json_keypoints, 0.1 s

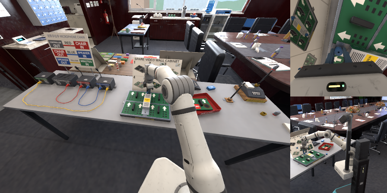R 514 517 851, 0 0 -100, -67 -74 0, 26. Base. Camera -10 195 1428, 58 39 -71, 56 -83 0
{"arm": {"points": [514.7, 516.7, 971.5, 529.6, 533.6, 851.4, 498.6, 499.6, 851.6]}, "base": [0.0, 0.0, 0.000]}

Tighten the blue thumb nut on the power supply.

{"arm": {"points": [515.5, 516.9, 972.3, 524.5, 520.2, 852.3, 505.5, 514.0, 852.3]}}
